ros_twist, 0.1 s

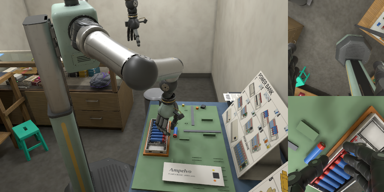R 344 -366 75, -1 1 -100, -96 -28 0, 24, tips 0 -22 145, 23 21 146, 0 20 146, -23 20 146. L 415 298 302, 0 0 -100, 0 -100 0, 126, tips 0 76 145, 23 -74 147, 0 -74 147, -23 -74 147. Base. Camera 0 -1123 735, 26 83 -50, 94 -34 -7

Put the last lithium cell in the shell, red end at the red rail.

right_twist: {linear: {x: 0.103, y: 0.023, z: -0.017}, angular: {x: -0.04, y: 0.00, z: -1.26}}
right_gripper: {position: 0.025}
right_thumb: {thumb_x: 0.000, thumb_y: 0.000, thumb_z: 0.000}
right_index: {index_x: 0.000, index_y: 0.000, index_z: 0.000}
right_middle: {middle_x: 0.000, middle_y: 0.000, middle_z: 0.000}
right_ring: {ring_x: 0.000, ring_y: 0.000, ring_z: 0.000}
left_twist: {linear: {x: 0.000, y: 0.000, z: 0.000}, angular: {x: 0.00, y: 0.00, z: 0.00}}
left_gripper: {position: 0.126}
left_thumb: {thumb_x: 0.000, thumb_y: 0.000, thumb_z: 0.000}
left_index: {index_x: 0.000, index_y: 0.000, index_z: 0.000}
left_middle: {middle_x: 0.000, middle_y: 0.000, middle_z: 0.000}
left_ring: {ring_x: 0.000, ring_y: 0.000, ring_z: 0.000}
cmd_vel: {linear: {x: 0.000, y: 0.000}, angular: {z: 0.00}}
